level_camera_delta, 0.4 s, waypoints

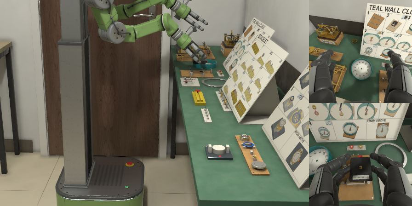R 241 492 2123, 74 67 -1, -1 -1 -100, 46, tips 18 -31 147, 18 31 147, -18 33 147, -18 -33 147. L 245 358 2320, 80 58 17, 21 0 -98, 126, tips 18 74 147, 18 -74 147, -18 -74 147, -18 74 147. Base. Camera 587, 1 33 94, 100 -2 0

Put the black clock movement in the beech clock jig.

R500500500500500500501t500500500i500501500m500462486r500538486 L500500499500500500500t500500500r500500500 B500511500
